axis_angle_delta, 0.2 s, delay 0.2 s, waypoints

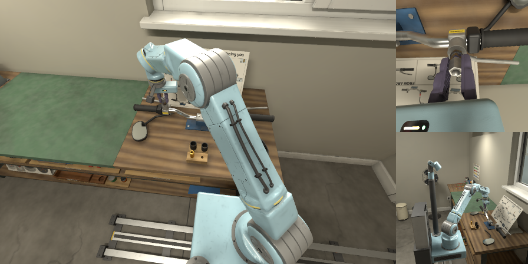R 521 418 152, 0 0 -100, -16 99 0, 17. Base. Camera 12 193 647, 58 7 -81, 12 -99 0

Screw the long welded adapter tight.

position: 0.9 -0.3 0.1; rotation: 0.00 0.00 -1.00 53.5; gripper: 0.0
base: 0.0 0.0 0.0
